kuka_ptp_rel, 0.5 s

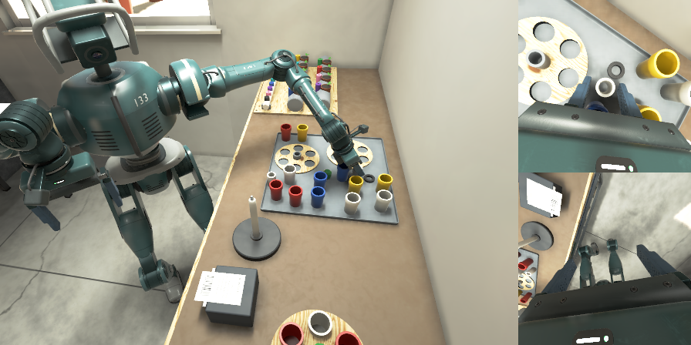R joints 123 35 -94 103 -61 98 -111, 398 -123 333, 0 0 -100, 0 -100 0, 110. L joints 58 92 -81 92 56 -61 -93, 370 662 51, 16 50 -85, 95 -31 0, 48. Torso joints 353. Base. Camera 905 37 777, -66 30 -69, 46 88 -6

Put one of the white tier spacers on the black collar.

L: PTP_REL {A1 -0.01, A2 -0.04, A3 -0.01, A4 -0.01, A5 -0.06, A6 -0.01, A7 0.06}
L: GRIP(20.1)
